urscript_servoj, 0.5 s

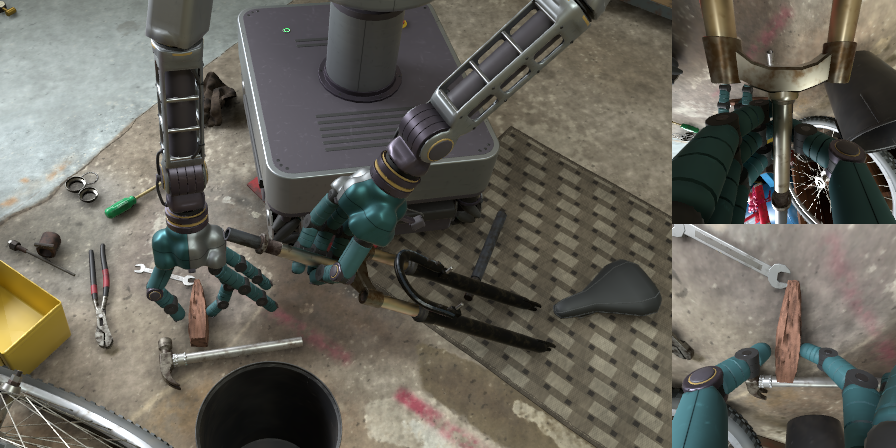R joints 46 118 -19 43 -42 -10 -83, 453 -453 39, 24 -4 -97, 0 100 -4, 44, tips 0 -35 232, 37 164 207, 0 37 235, -37 164 207. L joints 22 112 29 71 71 -16 73, 570 -211 290, 9 -50 -86, 99 -1 11, 0, tips 0 12 231, 37 -5 234, 0 -11 235, -37 -4 234. Torso joints 20. Camera 1372 -420 1402, -62 18 -76, 20 98 7
servoj([0.8008, 2.0581, -0.3294, 0.7560, -0.7400, -0.1663, -1.4438]) # right
rq_move(199) # right
set_thumb([0.000, -0.035, 0.232]) # right
set_index([0.037, 0.164, 0.207]) # right
set_middle([0.000, 0.037, 0.235]) # right
set_ring([-0.037, 0.164, 0.207]) # right
servoj([0.3907, 1.9629, 0.4995, 1.2464, 1.2337, -0.2737, 1.2791]) # left
rq_move(255) # left
set_thumb([0.000, 0.012, 0.231]) # left
set_index([0.037, -0.005, 0.234]) # left
set_middle([0.000, -0.011, 0.235]) # left
set_ring([-0.037, -0.004, 0.234]) # left
set_torso([0.020])

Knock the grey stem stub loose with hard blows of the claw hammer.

servoj([0.8001, 2.0590, -0.3306, 0.7551, -0.7386, -0.1665, -1.4440]) # right
rq_move(210) # right
set_thumb([0.000, -0.026, 0.232]) # right
set_ring([-0.037, 0.164, 0.206]) # right
servoj([0.3952, 1.9563, 0.5035, 1.2585, 1.2257, -0.2792, 1.2889]) # left
set_thumb([0.000, -0.006, 0.222]) # left
set_index([0.037, 0.001, 0.231]) # left
set_middle([0.000, 0.000, 0.230]) # left
set_ring([-0.037, 0.006, 0.229]) # left
